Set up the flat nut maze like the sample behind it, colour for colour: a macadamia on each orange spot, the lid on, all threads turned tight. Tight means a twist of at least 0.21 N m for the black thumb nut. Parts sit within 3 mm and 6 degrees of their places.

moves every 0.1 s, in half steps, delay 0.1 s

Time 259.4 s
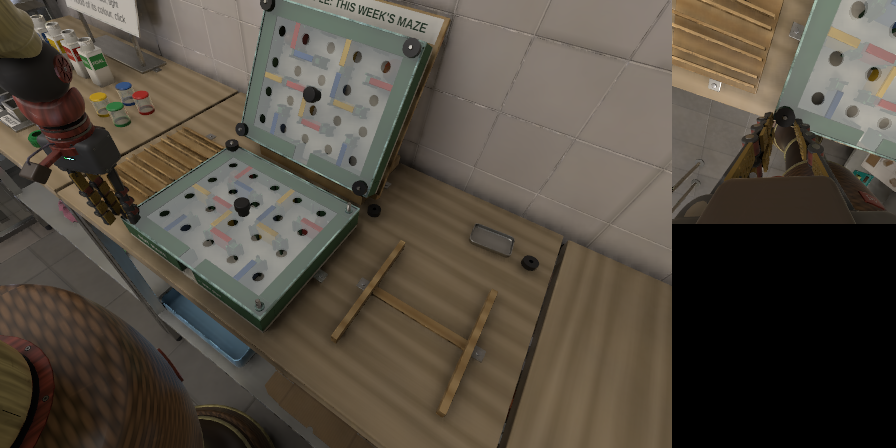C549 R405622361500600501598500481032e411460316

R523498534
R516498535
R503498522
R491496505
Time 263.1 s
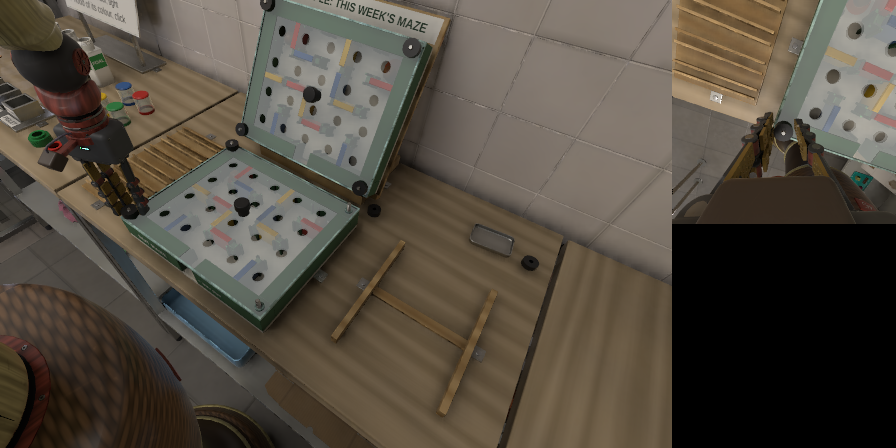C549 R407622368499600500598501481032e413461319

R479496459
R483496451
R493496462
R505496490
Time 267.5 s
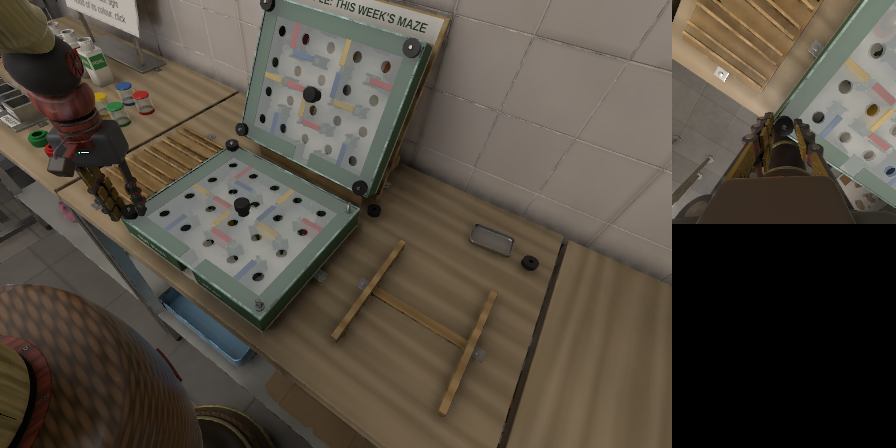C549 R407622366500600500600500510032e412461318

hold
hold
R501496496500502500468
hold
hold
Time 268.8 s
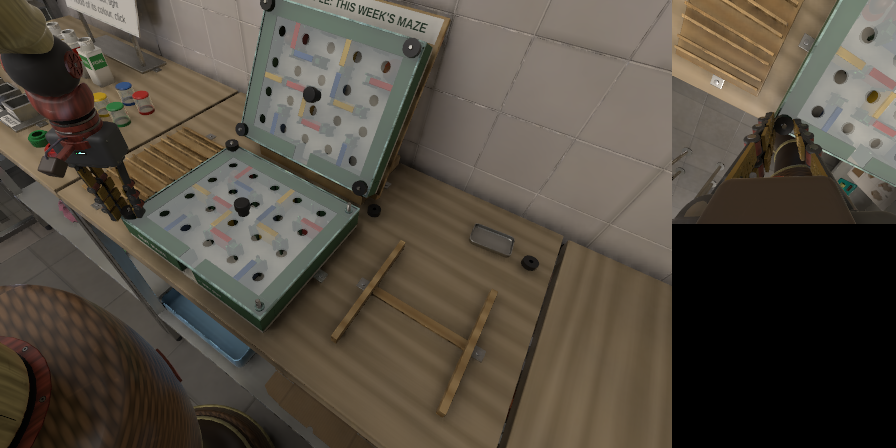C549 R407622365500600500600500495029e412461318

R501496502502512499500
R501496502502518499500
R501496502500516500500
hold
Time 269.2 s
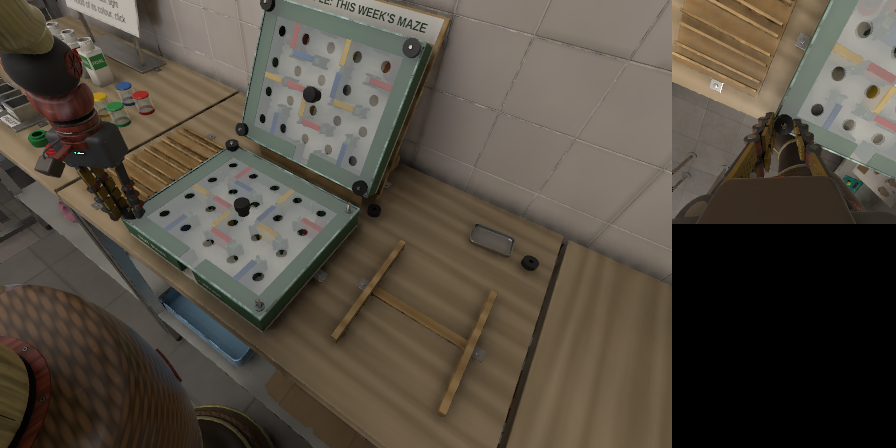C549 R407622365500600500599500489029e412461318

hold
R501496497500500500500
hold
hold
hold
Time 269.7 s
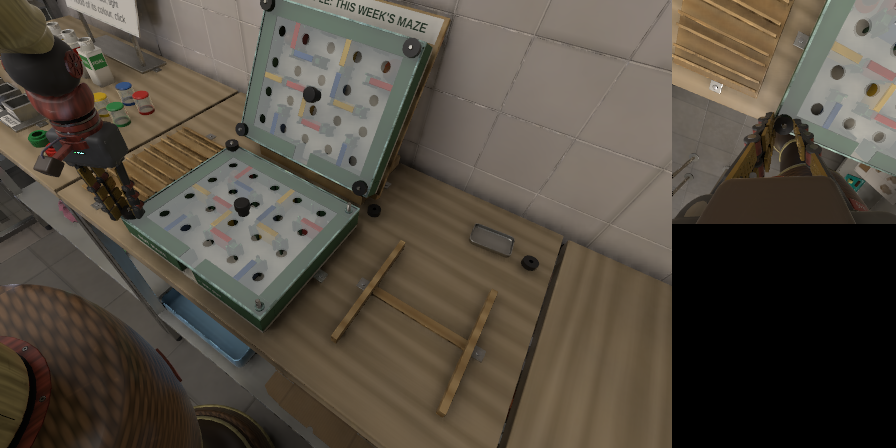C549 R407622365500600500599500488028e412461318

R501496496
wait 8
R501496496500500500515
hold
hold
hold
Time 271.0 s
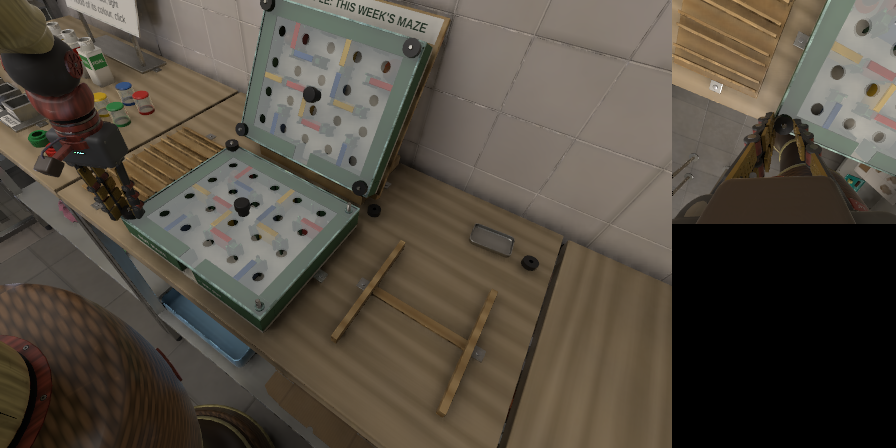C549 R407622365500600500599500488029e412460318

hold
R499496498
hold
hold
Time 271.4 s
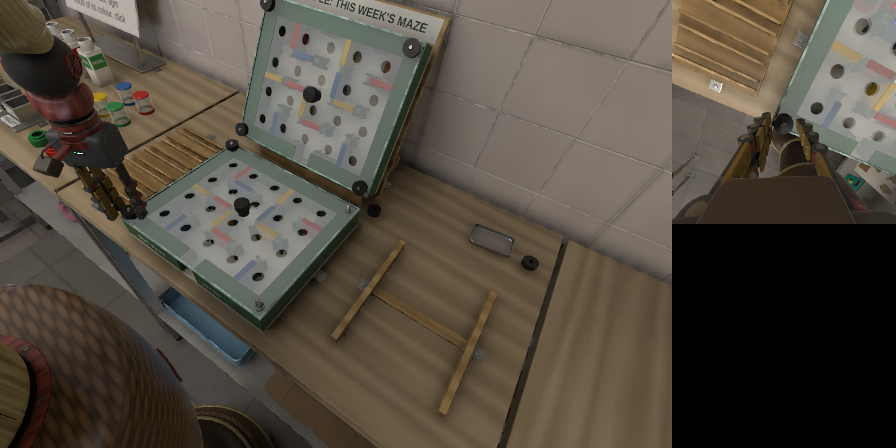C549 R407622365500600500599500488043e412460318

R500488500502502499500
R501468502502504499500
R509452501
R529450498500504500500
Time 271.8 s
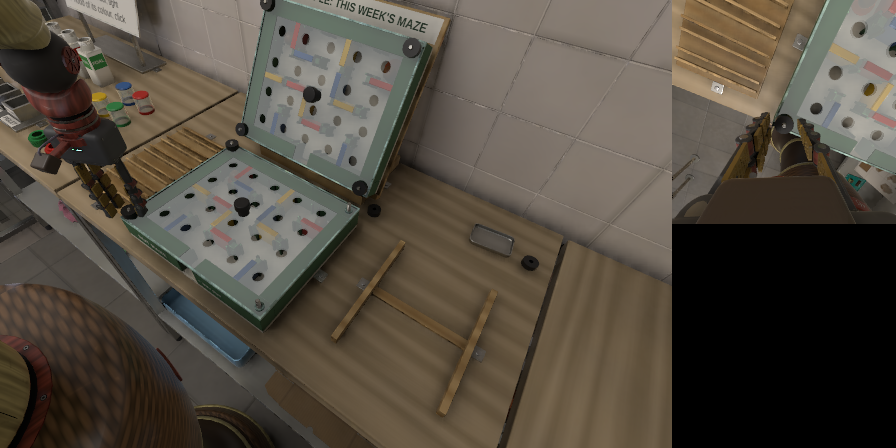C549 R407620365500600500599500486044e412459316

R557460493500506500500
R590470492502510499500
R613482490502516499500
R625490488502520499500
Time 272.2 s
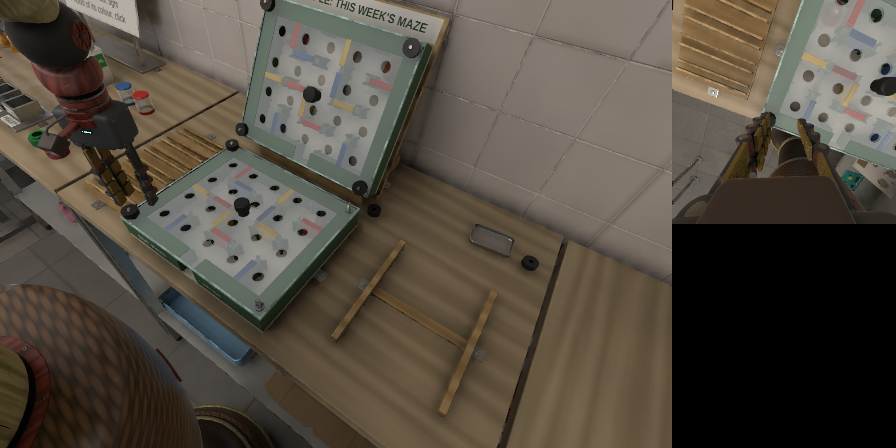C549 R418612365500600501598500482044e418454310

R627496487501520497500
R627498487501522496500
R627498487501522496500
R627498487502524495500
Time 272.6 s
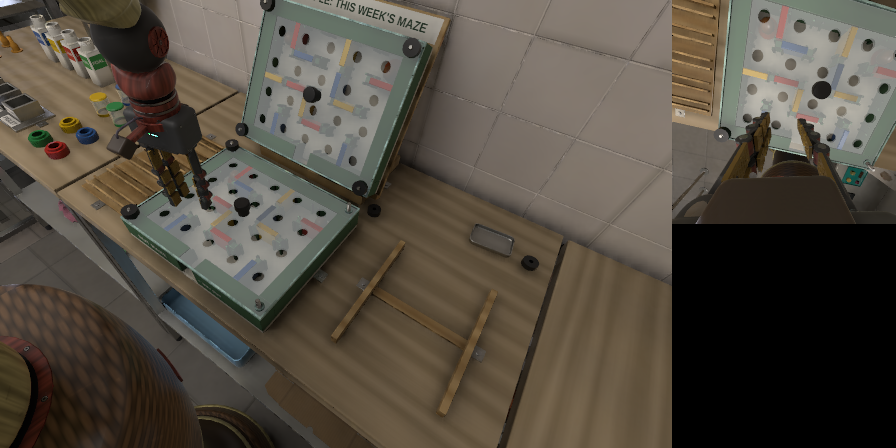C549 R444611363500600502595501467044e430454308

R629498487502526495500
R629500487502526495500
R629498489502526495500
R627498487502528495500
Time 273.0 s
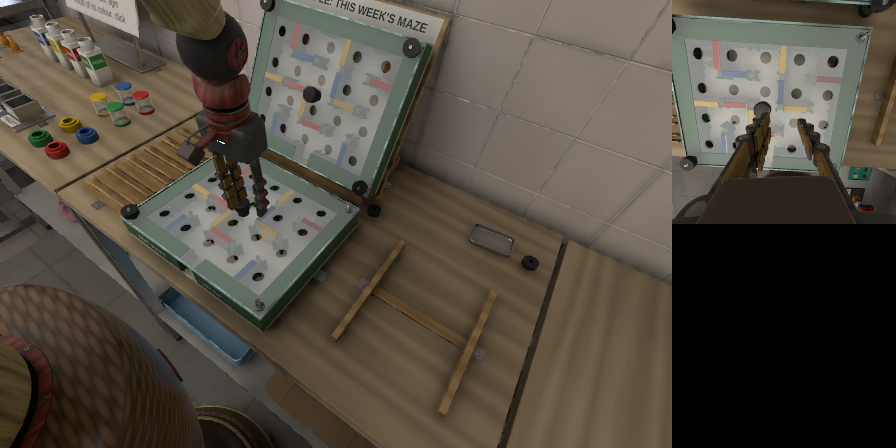C549 R471611361502600504587501451044e442456307

R627498487502528495500
R627498487501528496500
R629498489500530494500
R629498489500530494500
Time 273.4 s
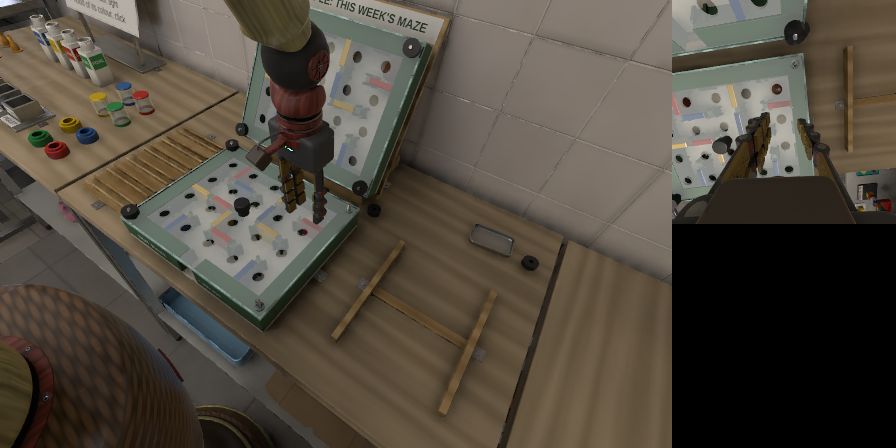C549 R498611360504600505576500435044e455459307

R627498487502530493500
R627498487502530495500
R628498489502528495500
R628500489500528494500
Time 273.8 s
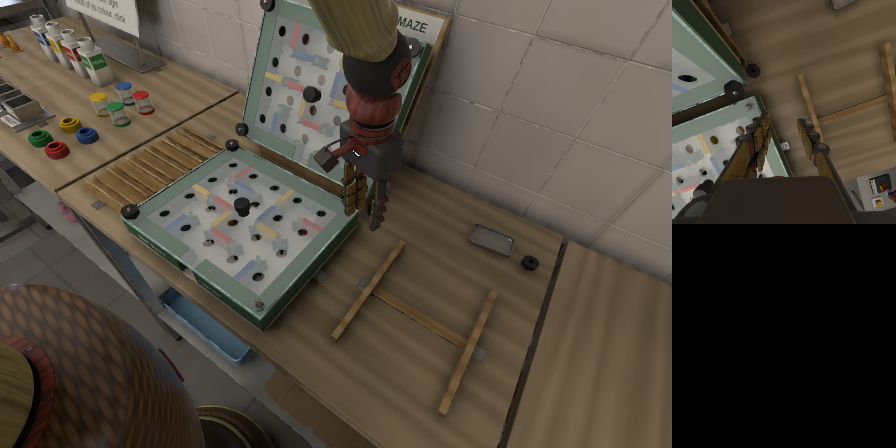C549 R525611358507600504560499420044e468465307

R628500489500528494500
R628498489501528496500
R628496489501528496500
R625498488500528494500
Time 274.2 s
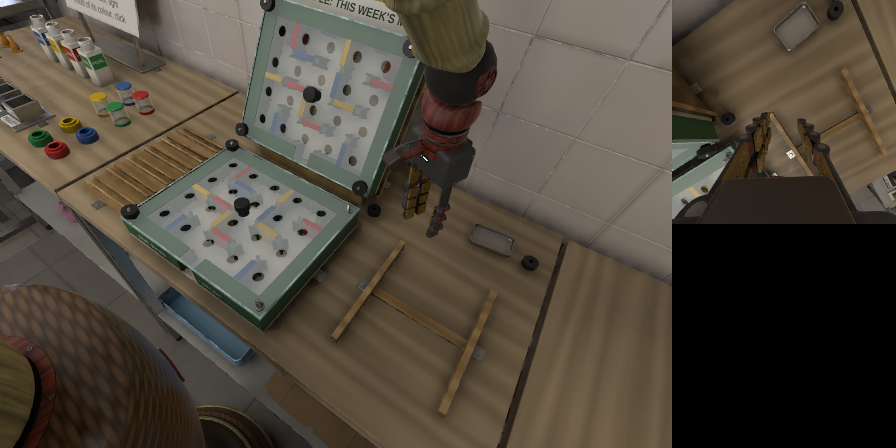C549 R552611356510599503542499409044e481473308

R625498488500526494500
R626498490500524494500
R624500492500524494500
R624506491501522496500
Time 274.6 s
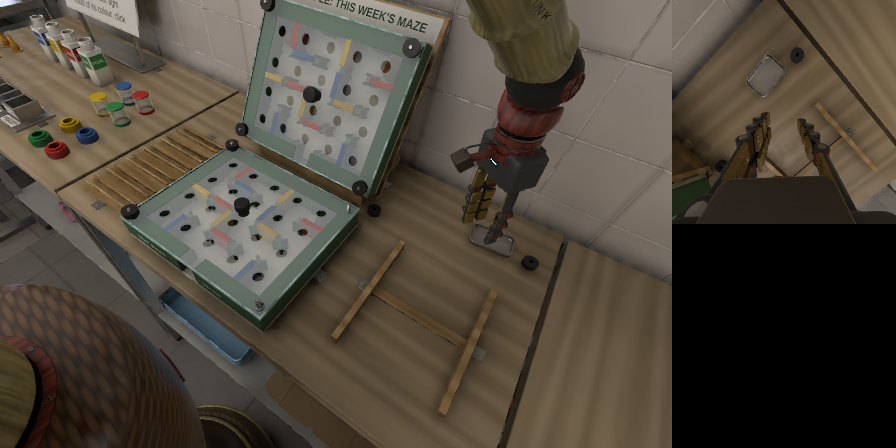C549 R579611354512599501524498403044e495485308

R618518491501520496500
R603542491500518494500
R578560494500516494500
R548568498501514496500
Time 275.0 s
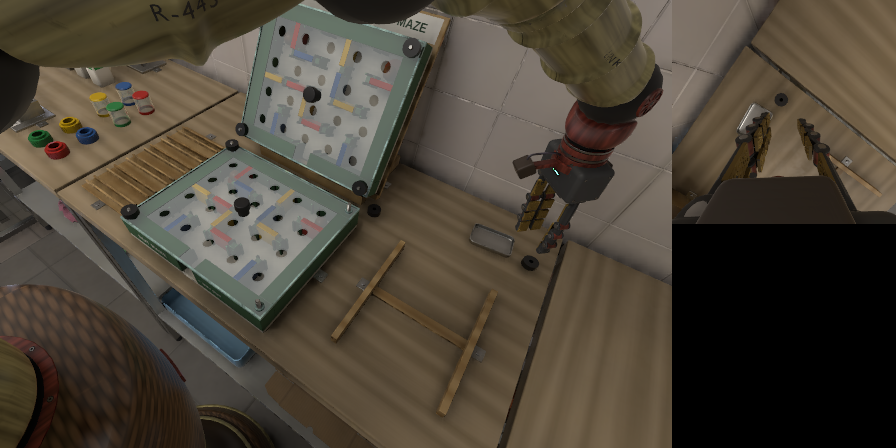C549 R605615352514599499509497400044e509504309

R522562501501510496500
R504550501
R498528501
R496510501
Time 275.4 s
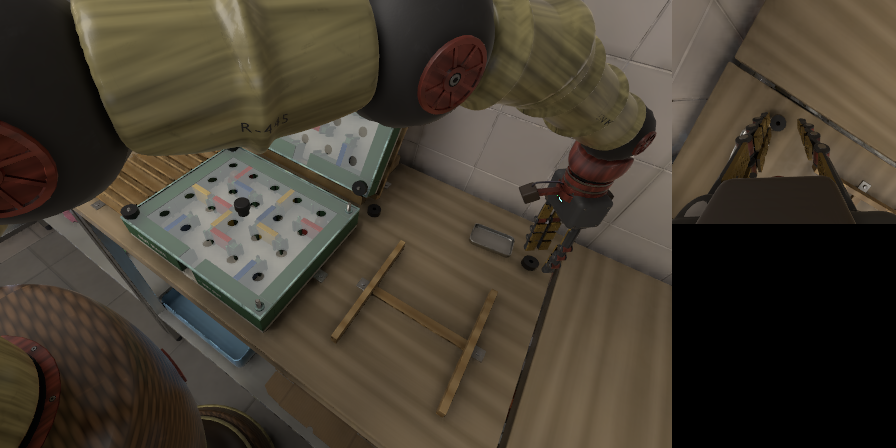C549 R612629352515599497502497400044e514519310

hold
hold
R496498499
hold
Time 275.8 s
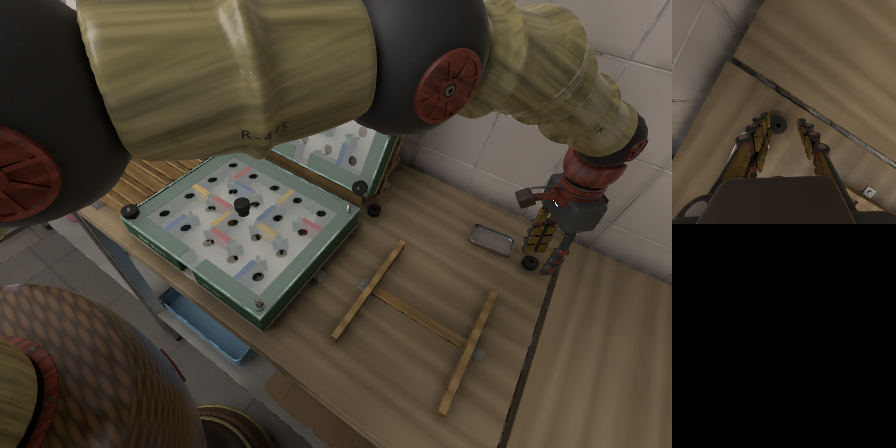C549 R612630352516599498502497400044e514521310

hold
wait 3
R494494500
R492494503
hold
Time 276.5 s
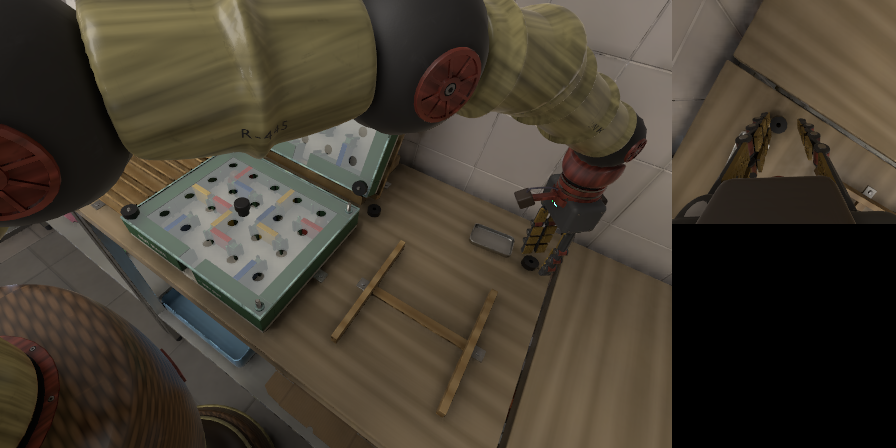C549 R612630352516599498502497400044e514520310

hold
hold
R496498506
R493500511
R491506512
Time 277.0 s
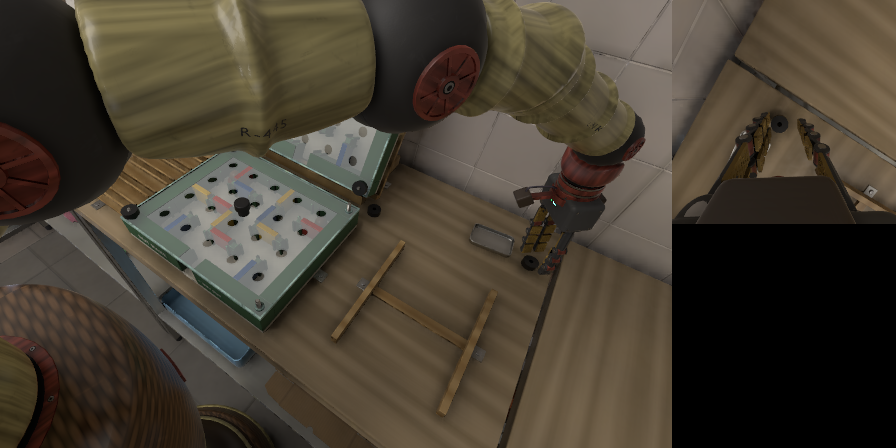C549 R612630353516599498502497400044e514521310

R493512509
R495516504
R496518501
R497512499
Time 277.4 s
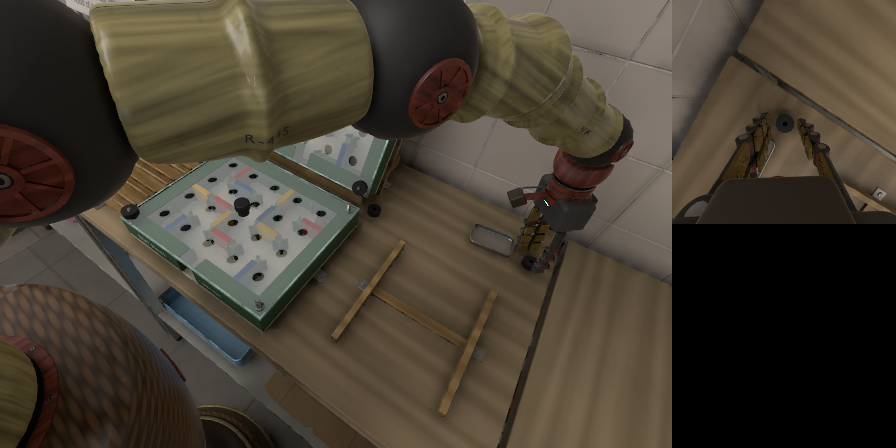C549 R611634355516599497502497400044e514523312

R496508499
hold
hold
hold
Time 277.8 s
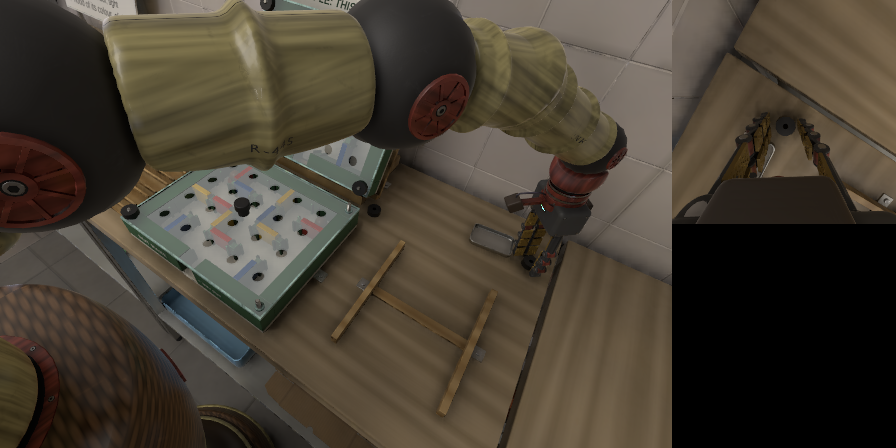C549 R611636355516599498502497400044e514525312

hold
R497496499500500500479
hold
hold
hold
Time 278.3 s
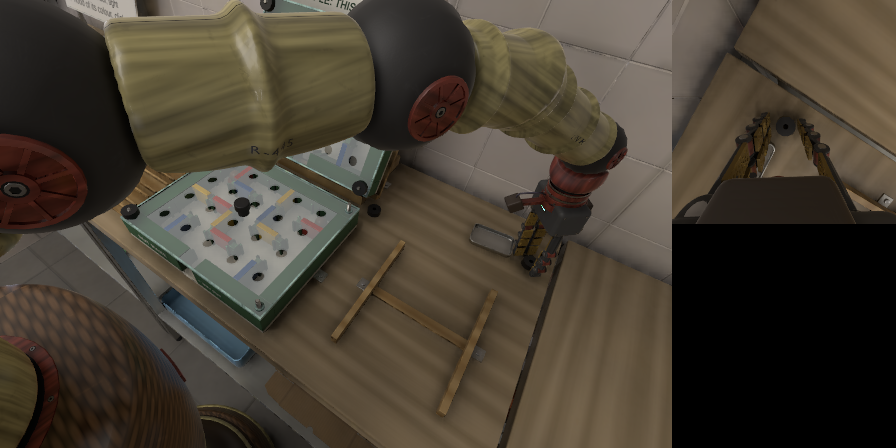C549 R611636355516599498502497400044e515526312

hold
hold
hold
hold
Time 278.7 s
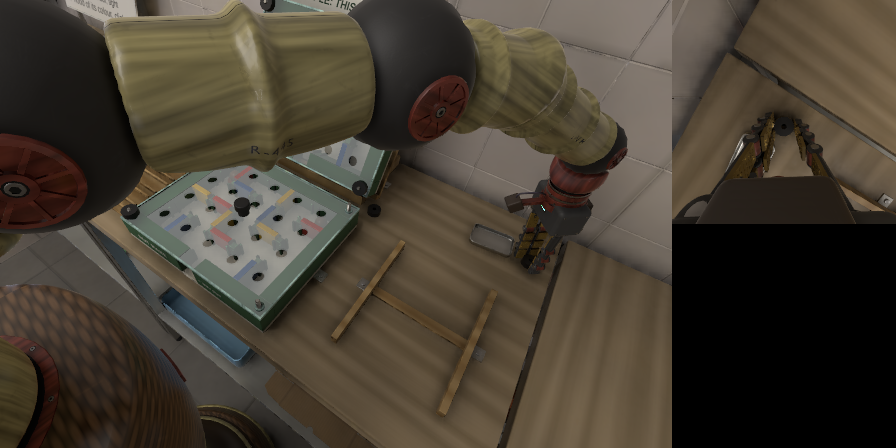C549 R611636355516599498502497400030e515526312

R496492499
R496472499
R494448500500500500504
R488420502
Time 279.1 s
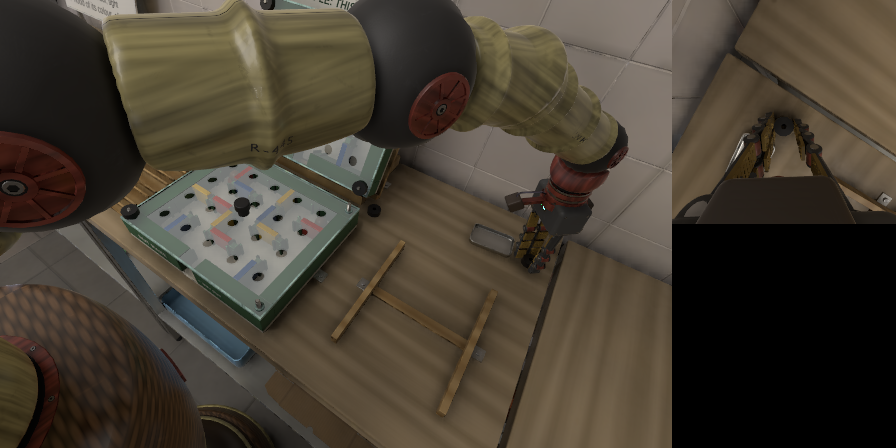C549 R611635355516599498502497400029e514524312

R478406503
R462408507500498500500
R444424509498494501500
R422446514498480501500
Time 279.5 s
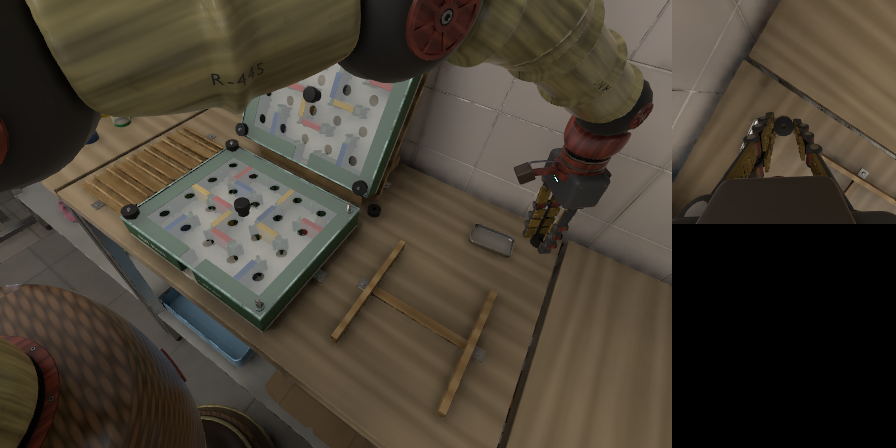C549 R607618356516599498503498400029e510509311

R405462520501466502500
R390478524501452502500
R380488525501442502500
R372496528501434502500
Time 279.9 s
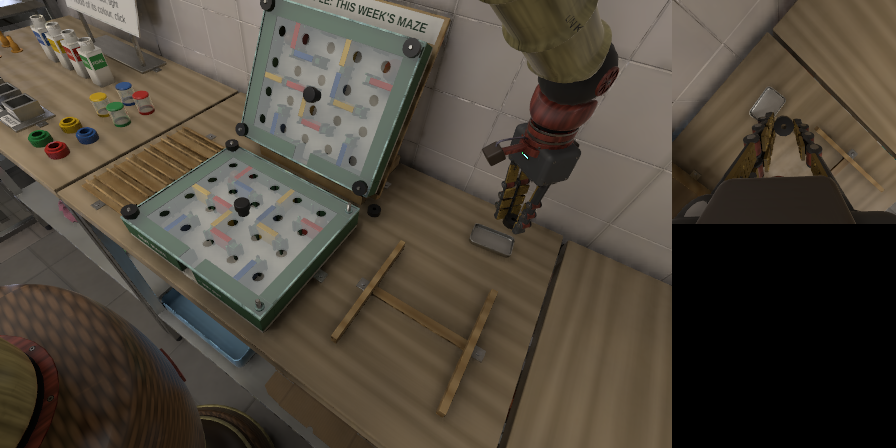C549 R589610359517599502525497403029e498490311

R372496528501428502500
R372496528501426502500
R372496528501426504500
R371498526501426504500
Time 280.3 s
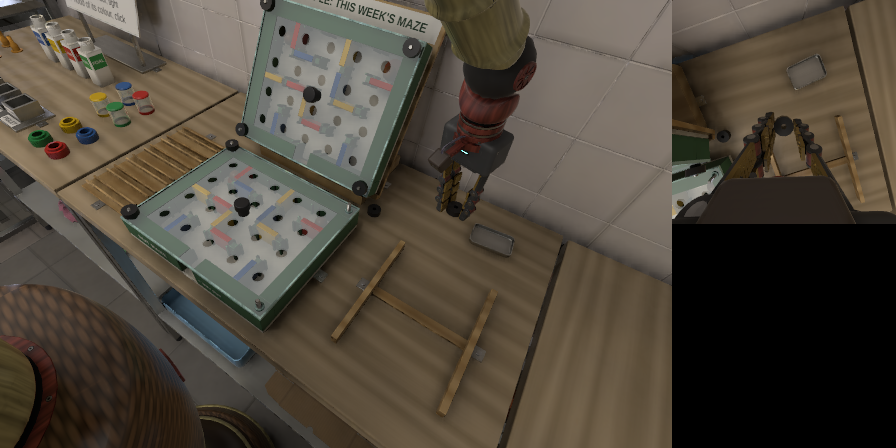C549 R562610365514599509569497428029e485477310

R372498528501428504500
R372498528501434502500
R378500526501442502500
R395506520501454502500
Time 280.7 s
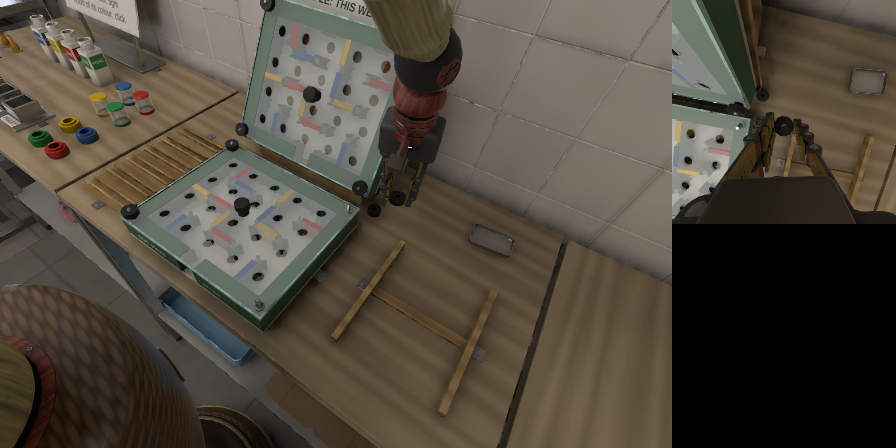C549 R535610370507599515596497471029e473469310

R417512516501466504500
R446518510499480504500
R472520505501492502500
R489514500
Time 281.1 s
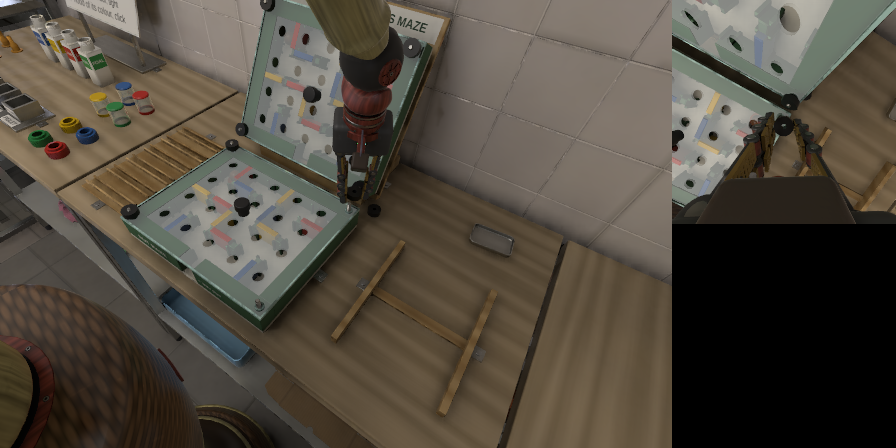C549 R517613374502599516600498497029e466468312

hold
hold
hold
hold
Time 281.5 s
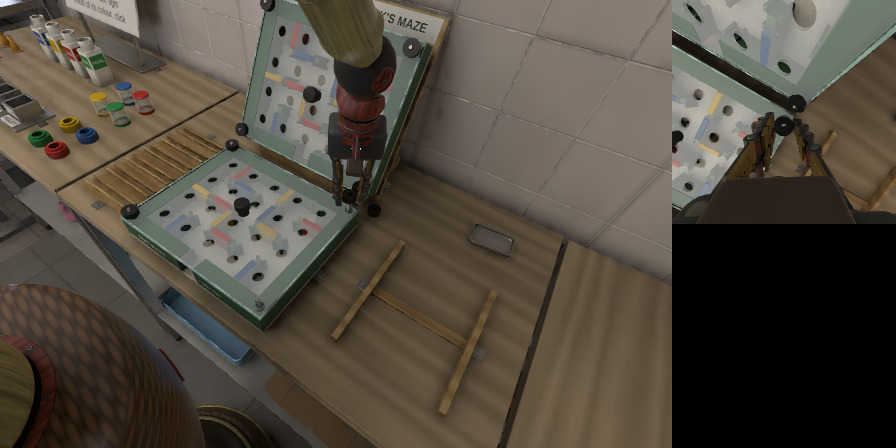C549 R515615374502599516600499497029e466468313

R501498497
R503500497
R503498497
hold
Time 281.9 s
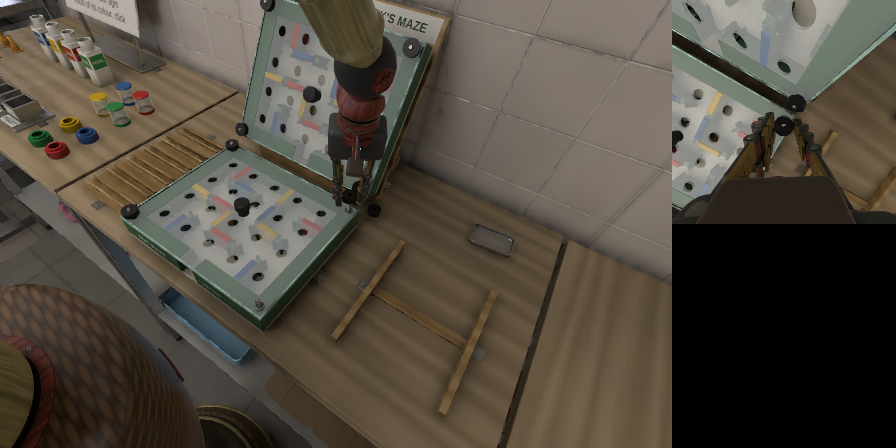C549 R515615374502599516600499497029e467469313

hold
hold
R501500497
R502504499
R502504499
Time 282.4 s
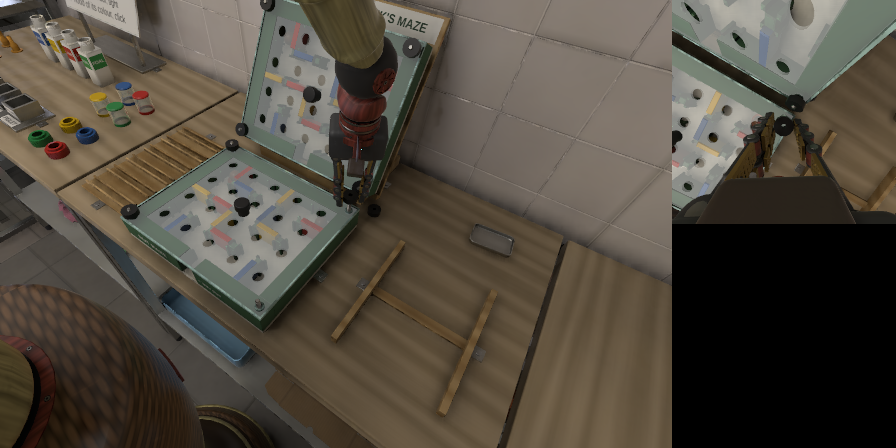C549 R516615374502599516600499497029e467469313

R502502499
hold
hold
hold
